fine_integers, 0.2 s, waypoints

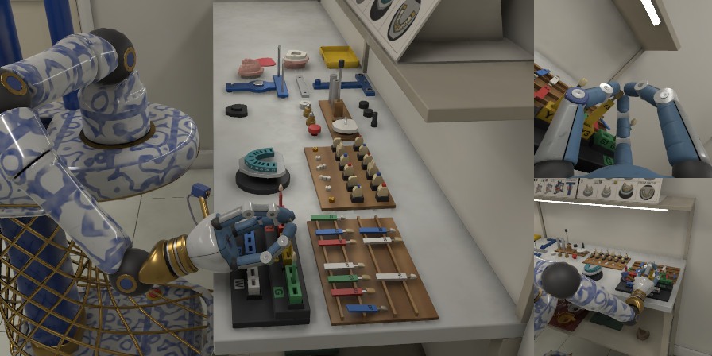R 370 -453 114, 92 -7 39, -20 -93 31, 8, tips 0 -13 146, 9 5 145, -11 7 146. Base. Camera 285 -1126 596, 8 85 -52, 100 -8 0
37006,-45307,11450,15594,2098,23140,816,0,-1334,14633,872,485,14488,-1098,680,14621,0,0,0

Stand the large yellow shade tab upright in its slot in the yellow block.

37010,-45217,11126,15599,2105,23133,538,0,-1190,14529,855,470,14476,-961,436,14520,2,2,0
